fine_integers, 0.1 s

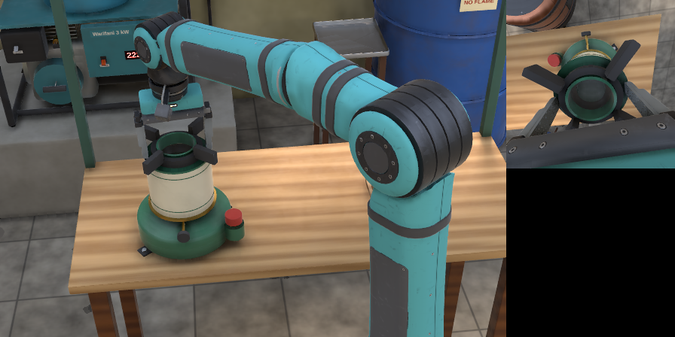R 624 129 926, 0 0 -100, 28 96 0, 110. Camera -519 509 1799, 71 -34 -62, -45 -89 -4
62448,12883,92586,-4363,-31067,22,10962

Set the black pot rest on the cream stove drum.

62561,12930,94833,-4375,-31076,27,10962
